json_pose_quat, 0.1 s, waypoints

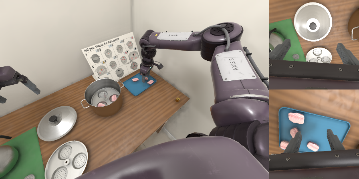R 585 -289 97, 0 0 -100, -61 79 0, 59. L 516 322 282, 0 0 -100, 0 -100 0, 110. Base. Camera 128 -27 624, 58 -22 -79, -36 -93 0
{"right": {"position": [0.585, -0.289, 0.097], "rotation": [0.001, 0.322, -0.947, 0.000], "gripper": 0.059}, "left": {"position": [0.516, 0.322, 0.282], "rotation": [0.002, 1.000, 0.000, 0.002], "gripper": 0.110}, "base": [0.000, 0.000, 0.000]}

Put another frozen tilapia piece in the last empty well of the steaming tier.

{"right": {"position": [0.598, -0.338, 0.064], "rotation": [-0.001, 0.194, -0.981, 0.001]}, "left": {"position": [0.516, 0.323, 0.282], "rotation": [0.000, 1.000, 0.000, 0.000]}}
